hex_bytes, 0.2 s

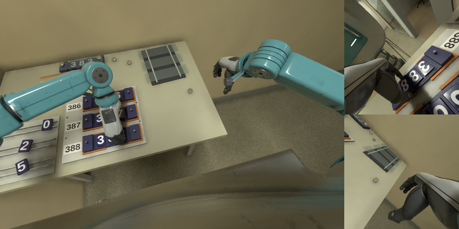R 181 457 380, 0 100 0, -26 0 97, 66, tips 15 6 125, 21 87 125, 4 87 125. L -180 523 204, 6 100 6, -24 -5 97, 26, tips 15 -17 124, 15 -74 125, 7 -44 70. Base. Camera 555, 0 88 47, 100 0 0

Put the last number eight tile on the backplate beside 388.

8008008008008008004FC8008008008008008008008008007D97DF7FF7FD80C7FFC22800800800800800800800800800800800800
